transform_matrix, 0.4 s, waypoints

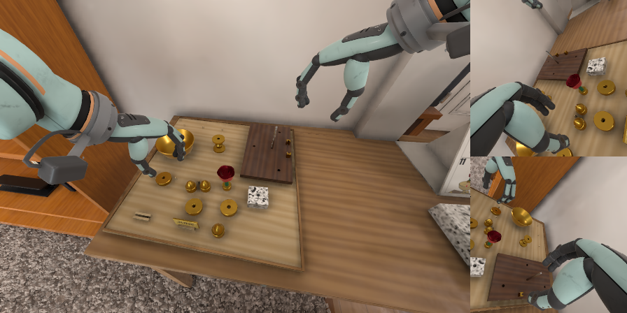R 563 -134 220, 1 0 -100, 72 69 1, 42, tips 13 12 105, 20 66 105, 6 66 105. L 523 127 130, 0 -2 -100, -75 66 -1, 41, tips 12 -12 105, 20 -66 106, 5 -66 105. Base. Head 0 21. Camera 318 1 369, 68 0 -74, 0 -100 0
right matrix: -0.690 0.724 0.015 0.563 0.724 0.690 0.001 -0.134 -0.009 0.012 -1.000 0.220; gripper: 0.042; thumb: 0.013 0.012 0.105; index: 0.020 0.066 0.105; middle: 0.006 0.066 0.105
left matrix: -0.660 -0.751 -0.002 0.523 -0.751 0.660 -0.018 0.127 0.015 -0.011 -1.000 0.130; gripper: 0.041; thumb: 0.012 -0.012 0.105; index: 0.020 -0.066 0.106; middle: 0.005 -0.066 0.105
base: 0.000 0.000 0.000
head: -0.001 0.374

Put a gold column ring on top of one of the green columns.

right matrix: -0.690 0.724 0.014 0.562 0.724 0.690 0.002 -0.135 -0.008 0.012 -1.000 0.220; gripper: 0.052; thumb: 0.013 0.006 0.105; index: 0.020 0.072 0.105; middle: 0.006 0.072 0.105
left matrix: -0.680 -0.734 0.001 0.529 -0.733 0.679 -0.017 0.133 0.012 -0.013 -1.000 0.120; gripper: 0.050; thumb: 0.012 -0.007 0.105; index: 0.020 -0.072 0.106; middle: 0.005 -0.072 0.105
base: 0.000 0.000 -0.001
